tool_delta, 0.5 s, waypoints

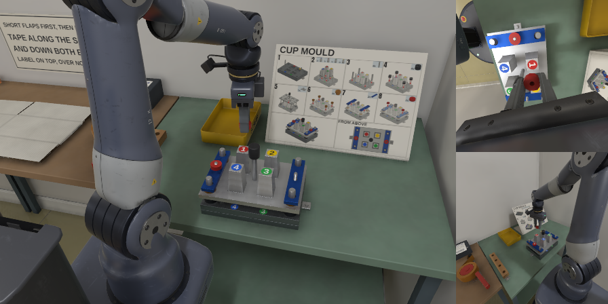R 15 470 727, 0 100 0, 10 0 99, 28. Base. Camera 681, -3 61 80, 100 5 0

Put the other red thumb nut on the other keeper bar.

R373447548501500430490
